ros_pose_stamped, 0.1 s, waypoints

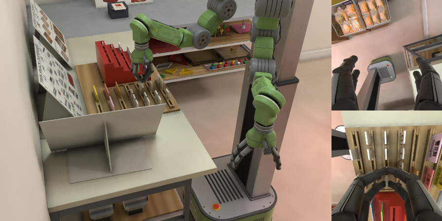R 471 -115 981, 1 0 -100, 100 0 1, 0, tips 19 -5 145, 18 6 145, -18 8 146, -18 -8 146. L 244 507 971, 0 0 -100, 95 -32 0, 126, tips 18 74 147, 18 -74 147, -18 -74 147, -18 74 147. Base. Camera 840 1282 1872, -26 -76 -60, -95 32 2
right_pose: {position: {x: 0.4713, y: -0.1148, z: 0.9808}, orientation: {x: 0.706, y: 0.708, z: 0.003, w: 0.001}}
right_gripper: {position: 0.0000}
right_thumb: {thumb_x: 0.0188, thumb_y: -0.0053, thumb_z: 0.1455}
right_index: {index_x: 0.0184, index_y: 0.0058, index_z: 0.1454}
right_middle: {middle_x: -0.0184, middle_y: 0.0077, middle_z: 0.1464}
right_ring: {ring_x: -0.0184, ring_y: -0.0079, ring_z: 0.1464}
left_pose: {position: {x: 0.2441, y: 0.5072, z: 0.9706}, orientation: {x: 0.813, y: 0.583, z: 0.001, w: 0.000}}
left_gripper: {position: 0.1261}
left_thumb: {thumb_x: 0.0184, thumb_y: 0.0740, thumb_z: 0.1466}
left_index: {index_x: 0.0184, index_y: -0.0741, index_z: 0.1465}
left_middle: {middle_x: -0.0184, middle_y: -0.0741, middle_z: 0.1465}
left_ring: {ring_x: -0.0184, ring_y: 0.0741, ring_z: 0.1465}
base: {forward: 0.0000, left: 0.0000, turn_left: 0.000}

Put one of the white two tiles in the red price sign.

right_pose: {position: {x: 0.4776, y: -0.1907, z: 1.0108}, orientation: {x: 0.706, y: 0.709, z: 0.001, w: 0.001}}
right_gripper: {position: 0.0002}
right_thumb: {thumb_x: 0.0184, thumb_y: 0.0019, thumb_z: 0.1424}
right_index: {index_x: 0.0184, index_y: -0.0072, index_z: 0.1389}
right_middle: {middle_x: -0.0184, middle_y: -0.0091, middle_z: 0.1375}
right_ring: {ring_x: -0.0184, ring_y: 0.0084, ring_z: 0.1385}
left_pose: {position: {x: 0.2442, y: 0.5069, z: 0.9708}, orientation: {x: 0.814, y: 0.582, z: -0.001, w: 0.003}}
base: {forward: 0.0004, left: 0.0006, turn_left: 0.000}
